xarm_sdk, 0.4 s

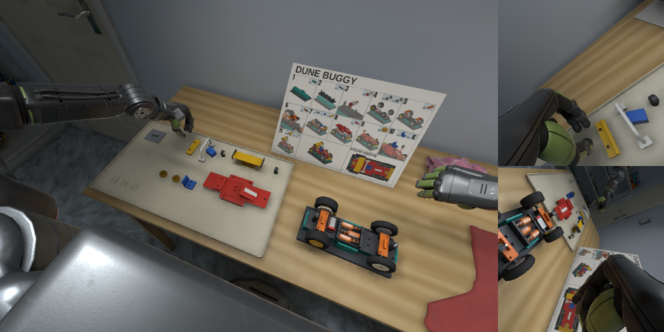R 475 -268 160, 43 17 -89, -7 99 16, 0, tips 21 44 80, 17 48 124, 6 43 75, -10 40 66, -22 39 60. L 484 422 96, -1 -1 -100, -100 0 1, 14, tips 15 -33 123, 24 -61 125, 6 -63 124, -10 -40 65, -21 -39 59. Base. Head 22 55. Camera 89 28 624, 53 22 -82, 38 -93 0
right.set_servo_cartesian([474.8, -268.0, 159.7, 170.1, 25.5, 179.6])
right.set_gripper_position(0)
right.move_thumb(20.8, 44.5, 80.0)
right.move_index(17.2, 47.6, 124.5)
right.move_middle(5.7, 43.1, 74.6)
right.move_ring(-9.8, 40.3, 66.2)
right.move_little(-22.4, 39.0, 59.6)
left.set_servo_cartesian([483.7, 421.9, 96.0, 179.7, -0.8, -90.1])
left.set_gripper_position(125)
left.move_thumb(15.2, -33.1, 123.2)
left.move_index(23.6, -61.4, 125.0)
left.move_middle(6.1, -63.0, 124.2)
left.move_ring(-9.7, -40.3, 65.2)
left.move_little(-21.3, -38.9, 58.6)
base.move(0.0, 0.0, 0.0)
head.move(22.3, 54.7)

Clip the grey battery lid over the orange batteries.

right.set_servo_cartesian([474.7, -268.0, 159.9, 170.1, 25.5, 179.5])
right.move_thumb(20.8, 44.6, 80.0)
right.move_index(17.1, 47.5, 124.7)
right.move_middle(5.9, 43.6, 74.9)
right.move_ring(-9.8, 40.3, 66.1)
right.move_little(-22.4, 39.0, 59.5)
left.set_servo_cartesian([485.8, 520.1, 85.7, 179.7, -0.4, -89.7])
left.set_gripper_position(160)
left.move_thumb(15.2, -30.3, 124.7)
left.move_index(23.6, -63.6, 125.5)
left.move_middle(6.1, -63.3, 125.5)
left.move_ring(-9.7, -40.3, 66.2)
left.move_little(-21.5, -38.9, 59.7)
base.move(-0.1, -0.1, 0.0)
